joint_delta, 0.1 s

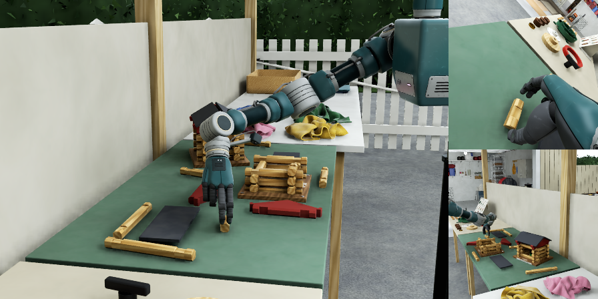R joints 61 -2 -66 42 84 -62 -58, 601 166 43, -1 0 -100, 1 100 0, 71, tips 15 4 124, 24 90 126, 6 90 126, -10 40 66, -22 39 59. Torso joints 740. Base. Camera 668 1505 524, -5 -97 -23, -100 5 -1

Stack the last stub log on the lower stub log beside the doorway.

R505496445467556536467501t500500500i500500500r500500500l500500500 B500500500
